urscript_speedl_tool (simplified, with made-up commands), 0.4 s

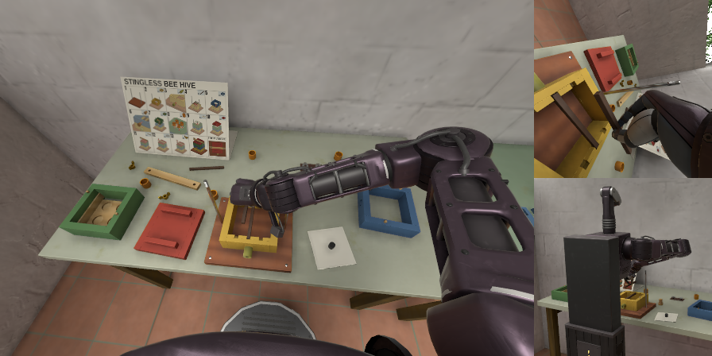R -55 486 294, 5 88 48, -99 0 10, 0, tips 13 30 104, 13 48 106, 6 37 57, -8 35 51, -18 33 46. Base. Camera 644, 0 80 60, 100 0 0

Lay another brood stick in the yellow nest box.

speedl(in_tool([0.082, 0.050, 0.084, -0.01, 0.00, -0.02]), a=5)
rq_move(253)
set_thumb([0.001, 0.007, -0.003])
set_index([0.000, -0.007, -0.003])
set_middle([0.000, 0.000, -0.003])
set_ring([0.000, 0.002, -0.005])
set_little([-0.001, 0.003, -0.006])
set_base([0.000, 0.000, 0.000])
